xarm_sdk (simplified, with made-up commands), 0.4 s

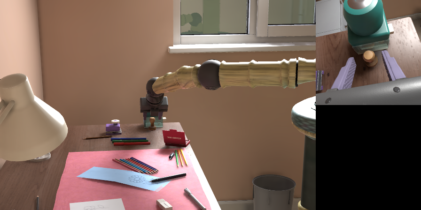R 25 -778 63, -48 -51 -71, -73 69 0, 52. Camera 1532 533 593, -74 -63 -23, -65 76 -1
arm.set_servo_cartesian([24.9, -777.7, 63.4, 180.0, -44.5, -133.4])
arm.set_gripper_position(398)

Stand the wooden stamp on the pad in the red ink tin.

arm.set_servo_cartesian([14.6, -788.4, 47.2, 180.4, -44.3, -134.0])
